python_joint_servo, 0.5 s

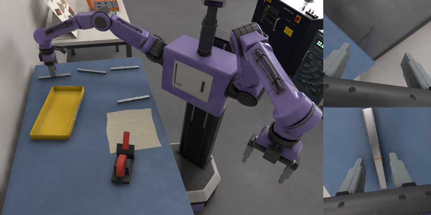R joints 143 45 -40 60 19 -76 2, 380 -727 43, 0 0 -100, 60 80 0, 45. L joints 160 -13 -45 89 56 -103 -11, 441 421 282, 0 0 -100, 0 100 0, 94. Torso joints 693. Base. Camera 931 402 844, -60 -42 -68, -61 79 5
right.servo_j([2.492, 0.787, -0.696, 1.039, 0.328, -1.329, 0.035])
right.gripper.move(0.045)
left.servo_j([2.792, -0.234, -0.784, 1.560, 0.972, -1.801, -0.194])
left.gripper.move(0.094)
torso.move(0.693)
base.move(0.000, 0.000, 0.000)

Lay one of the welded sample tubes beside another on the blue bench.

right.servo_j([2.438, 0.815, -0.664, 1.038, 0.316, -1.275, 0.012])
right.gripper.move(0.011)
left.servo_j([2.792, -0.235, -0.783, 1.560, 0.972, -1.801, -0.193])
